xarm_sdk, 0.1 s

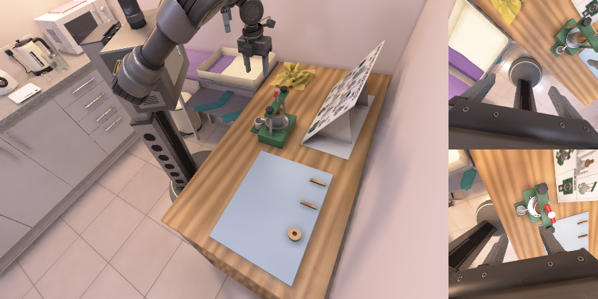R 468 -97 313, 1 0 -100, 84 -54 1, 64. L 367 122 413, 0 0 -100, 0 -100 0, 110. Camera 484 -844 766, -19 63 -76, 98 7 -19
right.set_servo_cartesian([468.4, -96.6, 312.7, 179.6, -0.1, 57.4])
right.set_gripper_position(496)
left.set_servo_cartesian([366.5, 122.0, 413.2, -180.0, 0.1, 0.0])
left.set_gripper_position(850)

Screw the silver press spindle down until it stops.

right.set_servo_cartesian([432.0, -76.2, 320.6, 180.1, 0.3, 57.4])
right.set_gripper_position(542)
left.set_servo_cartesian([367.3, 121.5, 413.2, -180.0, 0.1, 0.1])
